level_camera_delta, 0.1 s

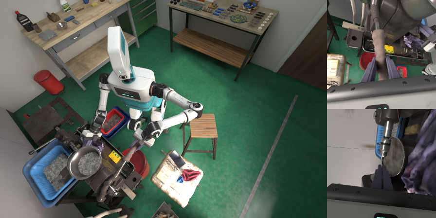R -620 952 252, -50 42 -76, 27 91 33, 2. L -268 946 280, -61 76 -20, -76 -50 43, 30. Base. Camera 1175, -6 85 52, 100 7 0

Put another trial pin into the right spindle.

R499501498497490497498 L498500501501499500470 B500500500
